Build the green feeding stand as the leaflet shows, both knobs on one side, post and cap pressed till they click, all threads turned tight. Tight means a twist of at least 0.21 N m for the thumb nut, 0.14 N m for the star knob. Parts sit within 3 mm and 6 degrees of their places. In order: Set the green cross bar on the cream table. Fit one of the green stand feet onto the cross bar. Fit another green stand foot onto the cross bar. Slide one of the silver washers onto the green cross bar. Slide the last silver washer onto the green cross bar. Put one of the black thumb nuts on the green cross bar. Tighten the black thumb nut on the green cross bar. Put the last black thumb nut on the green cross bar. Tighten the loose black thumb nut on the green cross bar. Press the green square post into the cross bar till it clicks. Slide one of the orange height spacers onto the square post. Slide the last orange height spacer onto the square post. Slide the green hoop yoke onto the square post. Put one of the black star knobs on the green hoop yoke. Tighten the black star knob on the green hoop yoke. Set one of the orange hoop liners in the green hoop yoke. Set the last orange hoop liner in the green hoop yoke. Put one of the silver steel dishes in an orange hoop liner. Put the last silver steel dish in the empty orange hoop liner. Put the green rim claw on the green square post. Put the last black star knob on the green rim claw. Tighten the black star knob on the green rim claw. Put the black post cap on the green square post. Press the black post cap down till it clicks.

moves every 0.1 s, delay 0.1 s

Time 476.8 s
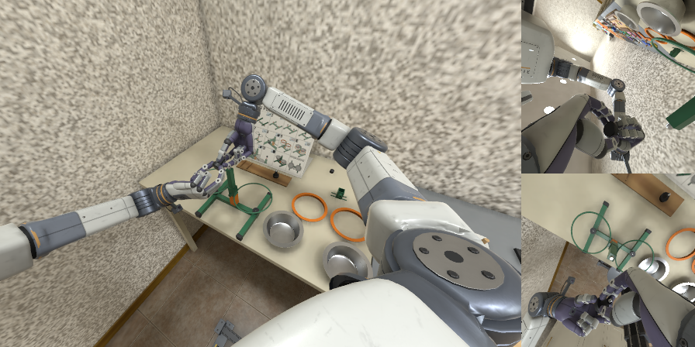C543 R466584353442534426522594527010t513532625i524556626m506558625r490543556l478542551e559567343 L463586347558464573422500562025t515474624i524435626m506433625r490459557l479459552e385563262 E469544

Rt501489500i500517499m500513500r500498504l501498505
Rt501494500i500511500r500499503l500499504 Li499507498r500499499
Rm501504500r500499506l501498504
Rr500499505l501499504
Ri500499500r500499505l501500504 Lt501489498i499505499m500505499
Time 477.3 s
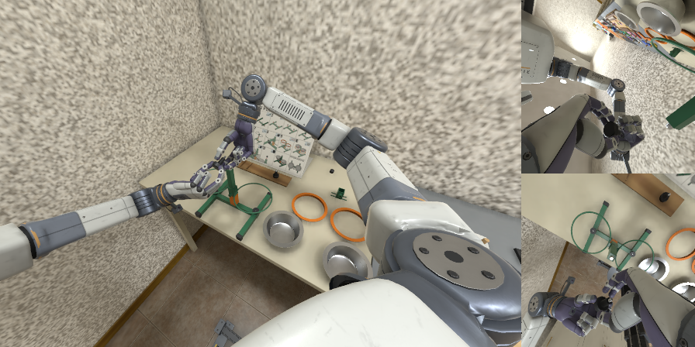C543 R466584353442534426522594527032t515523624i524571626m506570625r490540563l479539557e559567343 L462586347558464573422500562025t515474624i524435625m506433625r490458556l478458551e385563262 E469544

R504498504r500500502 Lr500499500
R510494512r500500501
R515491518l500500501 Li499506498
R516491520
R515491520
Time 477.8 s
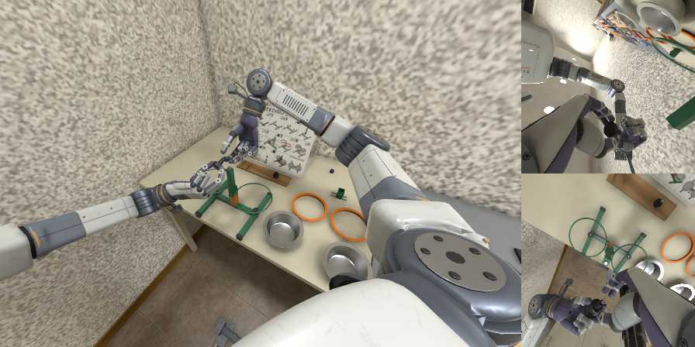C543 R472581360442534426521594527032t515523624i524570626m507570625r490540566l479539560e560565343 L462586347558464573422500562026t515475624i524435625m506433625r490457556l478458551e385563262 E469544

R515491519
R512493514
R505496507
hold
hold
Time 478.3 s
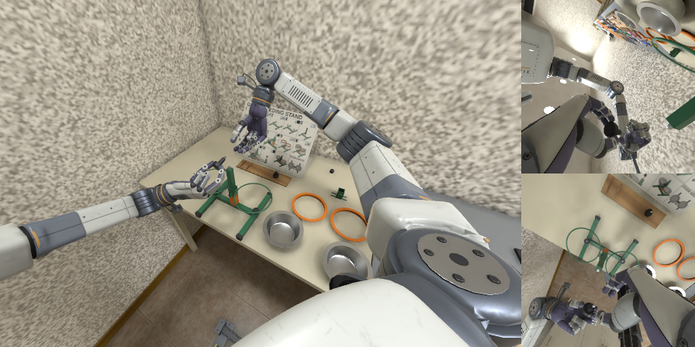C543 R476578366442534426522594527032t515523624i524570626m507570625r490540566l479539560e560563343 L462586347558464573422500562026t515475624i524435625m506433625r490457556l478458551e385563262 E469544

hold
hold
L500490500
L500479500
L500466500
L500458500
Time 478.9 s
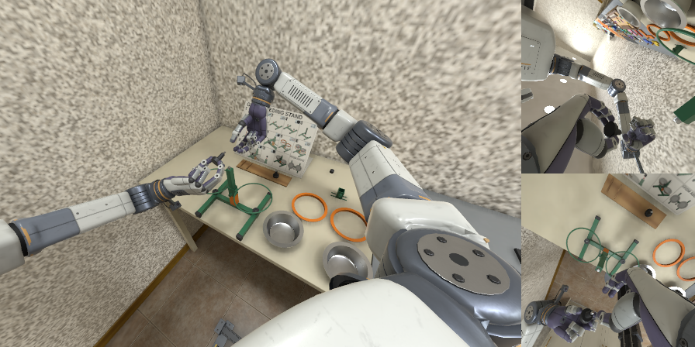C543 R476578366442534426522594527032t515523624i524570626m507570625r490540566l479539560e560563343 L463578347558464573422500562026t515475624i524435625m506433625r490457556l478458551e383557261 E469544

L499455500
L500455500
L500455500
L500456500
L500464500
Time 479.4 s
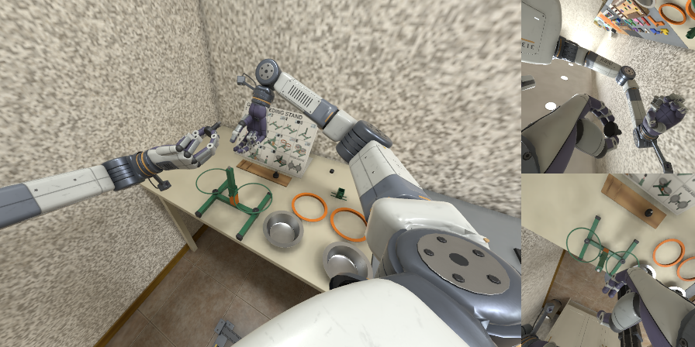C543 R476578366442534426521594527032t515523624i524570626m507570625r490540566l479539560e560563343 L462553347558464573422500562026t515475624i524435625m506433625r490457556l478458551e381542258 E469544

L500475500
L499487500
L499496500
Lt502489498m500506498
hold
